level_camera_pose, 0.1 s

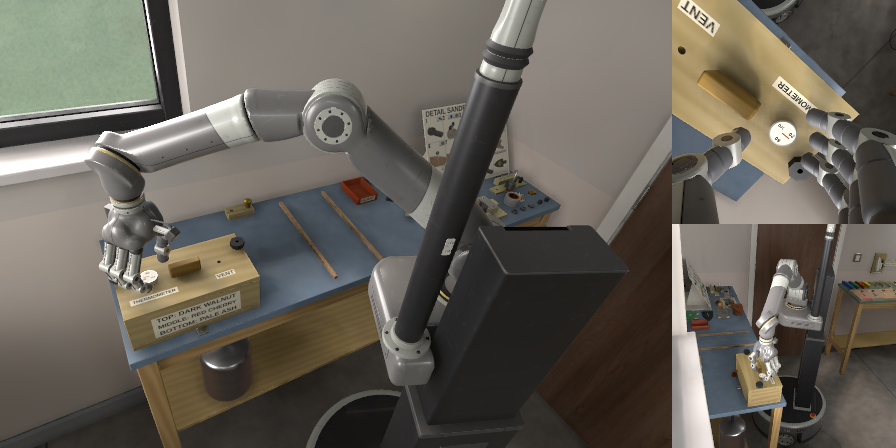R -344 710 655, 0 100 0, -38 0 -92, 70, tips 0 -52 177, 30 34 178, 0 41 179, -30 34 178. Base. Camera 866, 7 63 77, 99 -11 0
R414677414500600500462500408070t500500500i500500500m500500500r500500500 B500500500

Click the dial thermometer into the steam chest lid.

R414678414500600500462500408048t500515499m500494499
